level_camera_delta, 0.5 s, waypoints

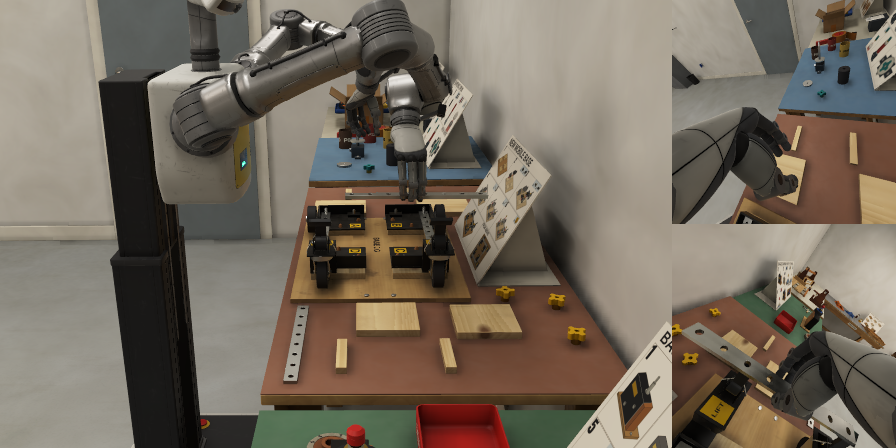R 163 450 1503, 0 100 -1, 0 -1 -100, 20, tips 16 32 134, 25 68 135, 7 68 135, -11 68 132. L 95 435 2103, 28 96 4, 60 -14 -79, 36, tips 14 -24 134, 25 -77 135, 6 -77 135, -11 -77 131. Base. Camera 1508, -1 33 95, 100 2 0

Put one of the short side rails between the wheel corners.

R484558572501500499485t502523492i498487496m500494498r500495498 L500500499500500500501t500501500m500501500r500500500 B500500500
